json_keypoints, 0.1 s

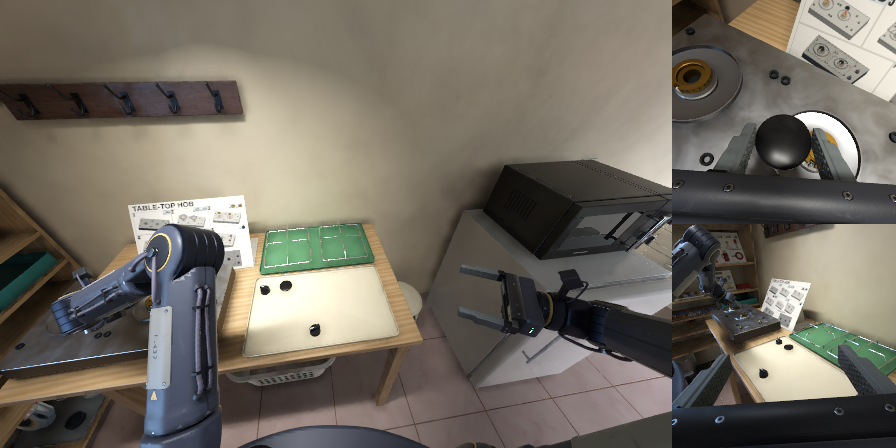R 364 -277 314, 41 90 -12, 91 -41 3, 110. L 437 627 147, 58 43 -70, 60 -80 0, 57. Base. Camera 59 1 726, 79 1 -61, 2 -100 0
{"right": {"points": [314.0, -385.5, 328.4, 304.5, -250.3, 312.1, 422.8, -304.0, 316.4]}, "left": {"points": [367.6, 575.6, 230.4, 459.6, 595.9, 146.7, 413.8, 657.6, 146.6]}, "base": [0.0, 0.0, 0.000]}

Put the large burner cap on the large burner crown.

{"right": {"points": [314.0, -385.3, 328.7, 304.5, -250.1, 312.4, 422.8, -303.7, 316.8]}, "left": {"points": [372.2, 625.6, 236.7, 458.7, 657.8, 153.0, 414.0, 708.2, 153.2]}}
